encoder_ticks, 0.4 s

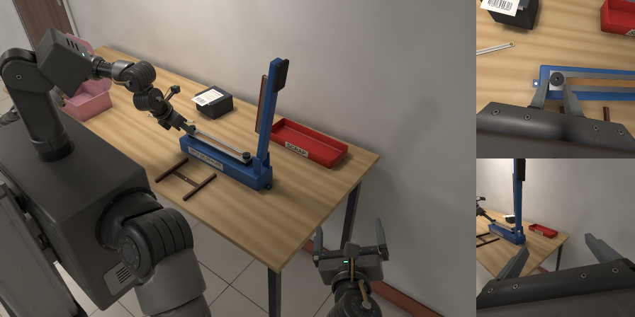R joints -23 43 61 129 -59 18 -129, 399 -451 1030, 84 54 -7, 53 -78 32, 110. L joints 90 48 -94 122 -71 -34 -28, 556 274 882, 56 -7 -83, -12 -99 -1, 30. Torso joints 664. Base. Camera -125 -682 1683, 53 56 -64, 68 -73 -6
1790,2532,2746,3514,1381,2258,582,110,3068,2597,975,3441,1238,1662,1729,30,664,0,0,2048

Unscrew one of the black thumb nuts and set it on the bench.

1789,2532,2748,3515,1381,2259,583,110,3063,2593,986,3399,1257,1678,1684,30,664,0,0,2047
